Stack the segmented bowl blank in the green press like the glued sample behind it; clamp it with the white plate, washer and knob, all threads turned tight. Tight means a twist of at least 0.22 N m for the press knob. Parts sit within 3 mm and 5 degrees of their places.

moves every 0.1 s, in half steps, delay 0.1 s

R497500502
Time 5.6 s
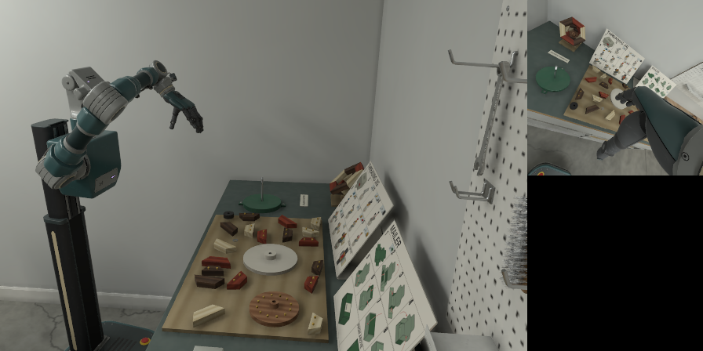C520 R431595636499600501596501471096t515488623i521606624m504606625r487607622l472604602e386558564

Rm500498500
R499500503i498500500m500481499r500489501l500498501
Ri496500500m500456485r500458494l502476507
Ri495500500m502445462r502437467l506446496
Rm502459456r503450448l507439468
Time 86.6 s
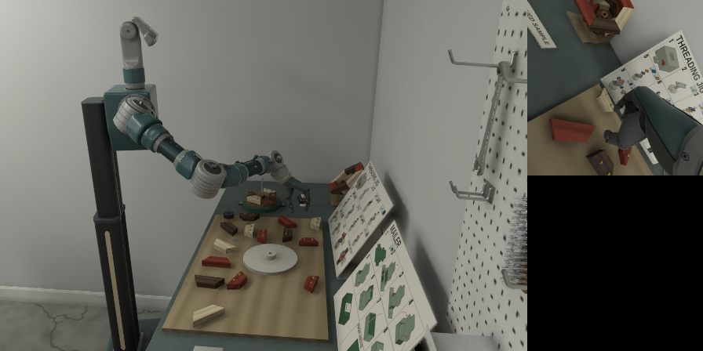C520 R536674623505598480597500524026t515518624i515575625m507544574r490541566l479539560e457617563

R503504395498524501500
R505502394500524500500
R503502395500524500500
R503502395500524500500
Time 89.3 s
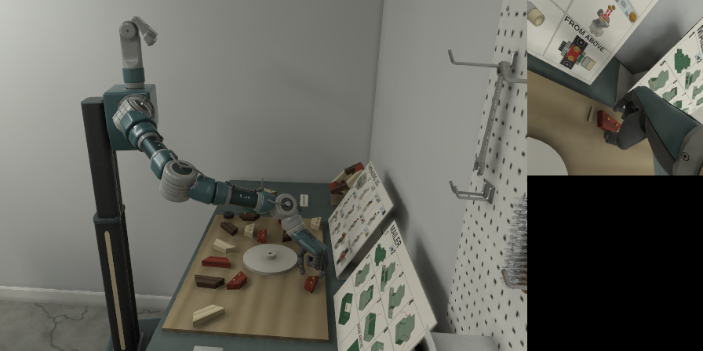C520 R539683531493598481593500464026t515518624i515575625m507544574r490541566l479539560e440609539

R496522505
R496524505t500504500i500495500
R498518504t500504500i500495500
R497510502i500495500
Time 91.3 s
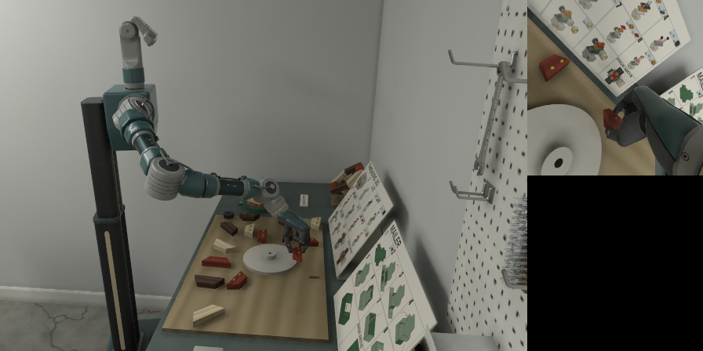C520 R528676557500598479600500498014t515526624i515566625m507544565r490541557l479541552e432605531

R454494597503462501500
R455496594503462501500m500500499r500501499l500501500
R457496590500462500500
R457496590500462500500
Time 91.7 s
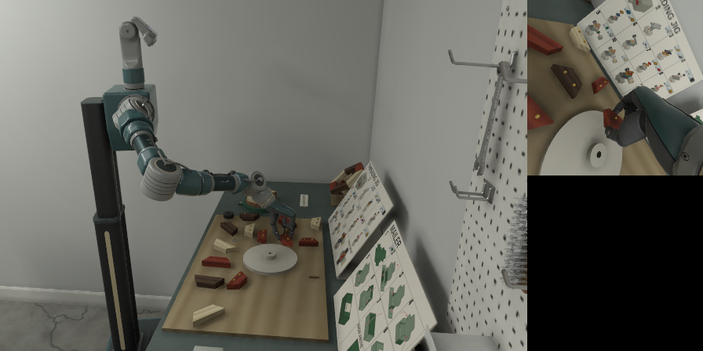C520 R519675578506598480596500527015t515526624i515566625m507545563r490542556l478541551e431605530

R459496589500462500500
R458496587500462500500
R458496585500462500500e515502509
R458496585500462500500
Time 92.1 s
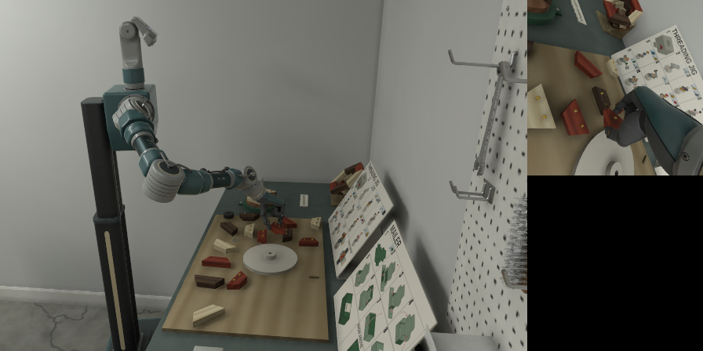C520 R510675597511598482585500553015t515526624i515566625m507545562r490543556l478542551e432607532

R461496585500462500500
R460496584501462502500
R460496584501462502500
R457496583500462500500
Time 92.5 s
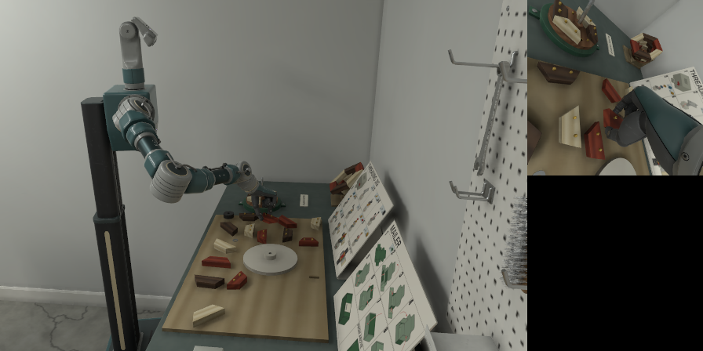C520 R502674615516598486566500575015t515526624i515566625m507545562r490543556l478542551e437609535

R458496585502462499500
R459496586500462500500
R459498586500462500500e538508538
R458498587500462500500
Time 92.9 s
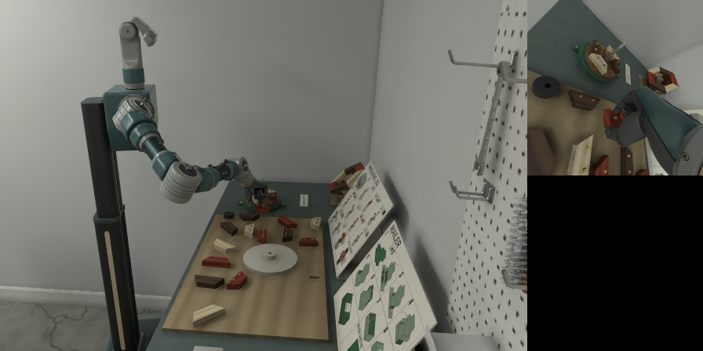C520 R494674634519598492542500591015t515526624i515566625m507545562r490543556l478542551e443612542

R456496588500462500500
R457496590500462500500
R460496595500462500500
R464498602500462500500
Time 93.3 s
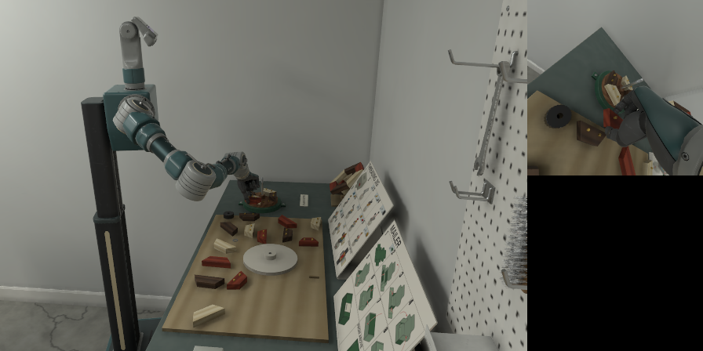C520 R486673653520598497514500599015t515526624i515566625m507545562r490543556l478542551e452615553

R479498603500464500500
R492498601500464500500
R513496600502464499500
R527498596500468500500
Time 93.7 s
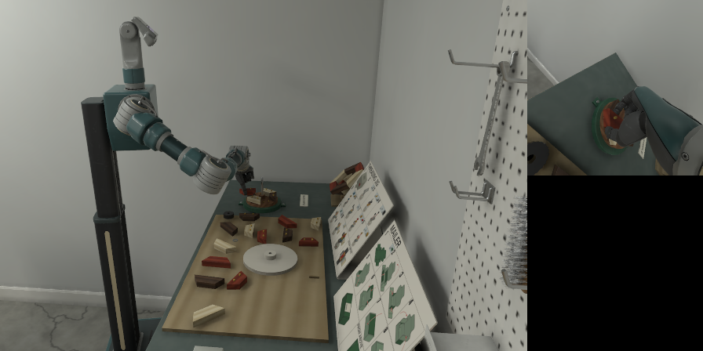C520 R481673675520598503486500599015t515526624i515566625m507545562r490543556l478542551e462616571

R534502585500474500500
R532506567502478499500
R525512541502484499500
R516516518502488499500
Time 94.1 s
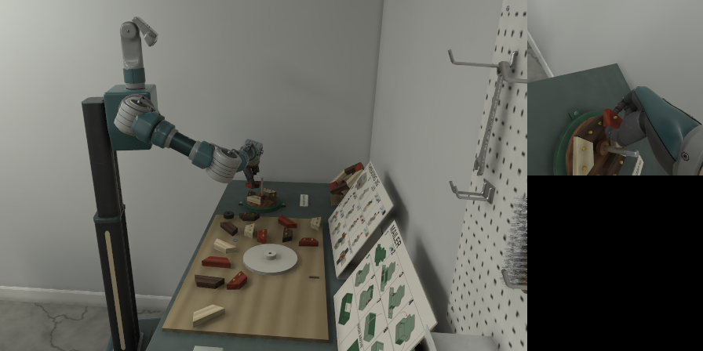C520 R489674694519598507465499594015t515526624i515566625m507545562r490543556l478542551e468615591

R508512505
hold
hold
hold
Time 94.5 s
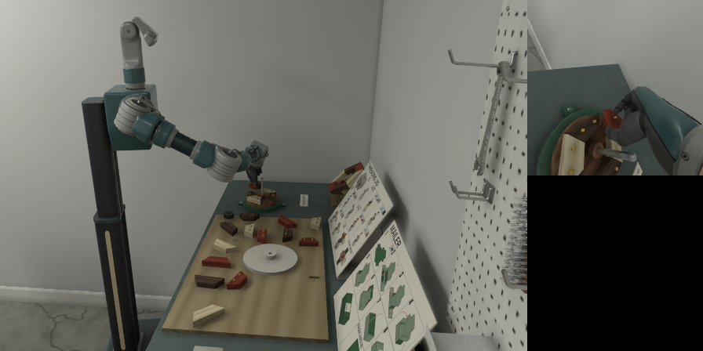C520 R491676696518598509460499592015t515526624i515566625m507545562r490543556l478542551e468617595

hold
hold
R498502501
hold
R498500501
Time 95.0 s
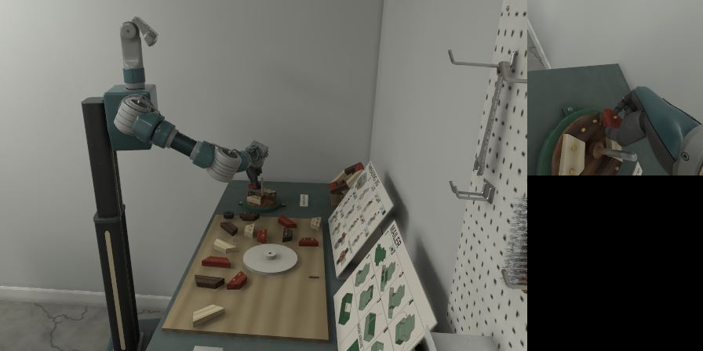C520 R491677696518598509460499592015t515526624i515566625m507545562r490543556l478542551e468617595

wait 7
R497504499498500501500
R498510497497498499500e502496503
R498512497
R499512498
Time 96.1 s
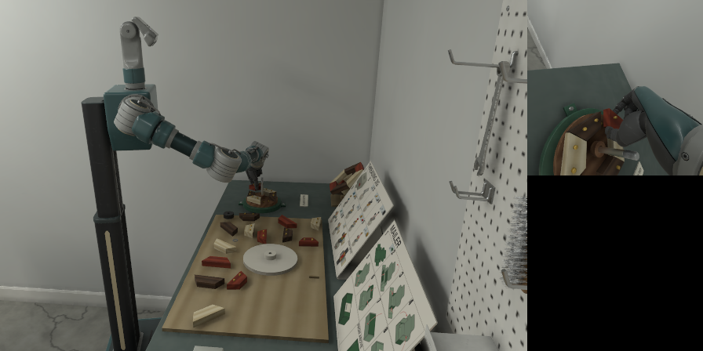C520 R491678695518598508460500592015t515526624i515566625m507545562r490543556l478542551e468617595

R497514499
R497514499
R499510498
R499506498
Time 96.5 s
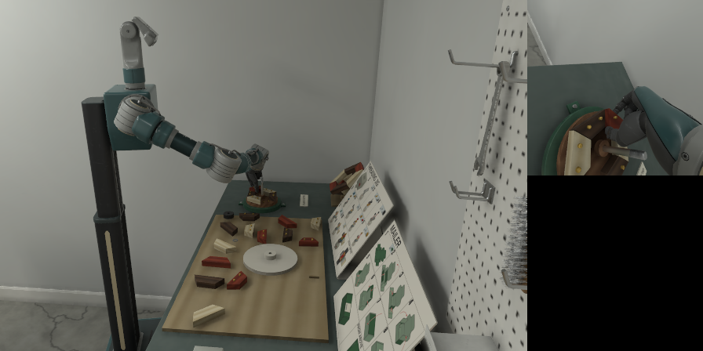C520 R492681695518598508460500591015t515526624i515566625m507545562r490543556l478542551e467618595

R498506501
R497506502
R497508502
R498508501t500515496i502486496
